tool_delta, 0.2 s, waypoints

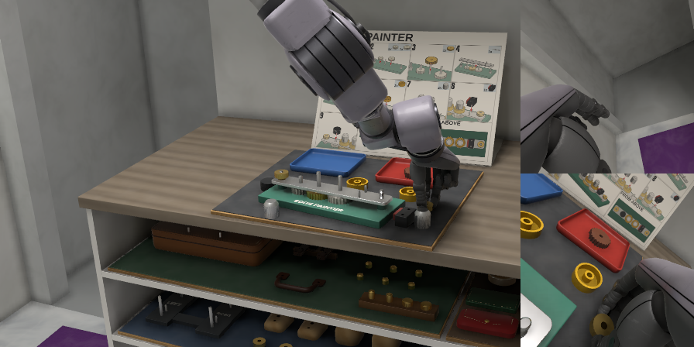R 275 572 1279, 0 100 0, 49 0 87, 19, tips 14 28 124, 22 63 126, 5 61 126, -11 40 61, -27 38 56. L -717 369 1670, 0 100 0, -11 0 -99, 96, tips 15 12 123, 26 -105 124, 5 -106 125, -16 -106 122, -40 -102 103. Base. Camera 599, -2 36 93, 100 7 0

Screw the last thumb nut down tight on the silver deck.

R499501497500500500485t503521493i499488496m500489496r500501497l500500498 B500500500
